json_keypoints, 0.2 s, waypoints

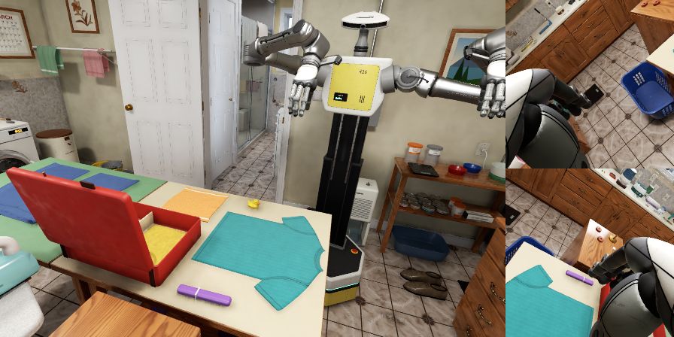R 671 -73 1329, 0 0 -100, 100 0 0, 104, tips 9 -10 133, 25 112 135, 7 113 135, -11 113 131. L 504 447 1370, 0 0 -100, -100 0 0, 104, tips 9 10 133, 25 -112 135, 6 -113 135, -11 -113 131. Base. Camera 1571 185 1497, -82 -41 -40, -46 89 4
{"right": {"points": [670.9, -72.9, 1448.8, 608.7, -73.0, 1329.0, 732.4, -73.0, 1328.7], "thumb": [8.8, -9.9, 133.1], "index": [24.9, 112.2, 134.9], "middle": [6.5, 112.7, 135.3], "ring": [-11.4, 113.1, 131.4]}, "left": {"points": [504.2, 447.0, 1489.6, 442.3, 446.8, 1369.7, 566.0, 446.8, 1369.6], "thumb": [8.8, 9.9, 133.1], "index": [24.9, -112.5, 134.8], "middle": [6.5, -112.6, 135.3], "ring": [-11.4, -113.3, 131.3]}, "base": [0.0, 0.0, 0.000]}

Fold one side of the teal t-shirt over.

{"right": {"points": [671.0, -72.3, 1448.7, 608.9, -72.7, 1328.9, 732.6, -72.7, 1328.5]}, "left": {"points": [504.6, 447.4, 1489.4, 442.6, 447.2, 1369.5, 566.3, 447.3, 1369.3]}, "base": [1.4, -43.9, 0.080]}
